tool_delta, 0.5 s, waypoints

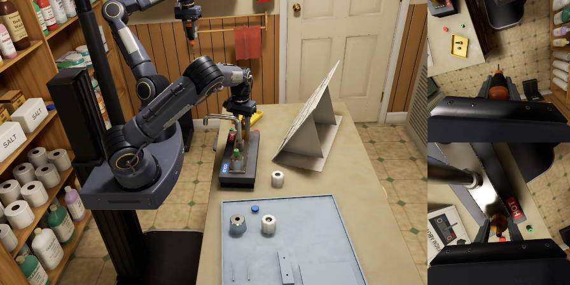R 41 764 1199, -1 100 -1, -83 0 55, 37. L -149 486 1564, 0 100 -1, -90 1 43, 29. Base. Camera 867, -6 57 82, 100 10 0

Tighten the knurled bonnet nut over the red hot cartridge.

R499500501500501528464 L499499500500500500471 B500500500
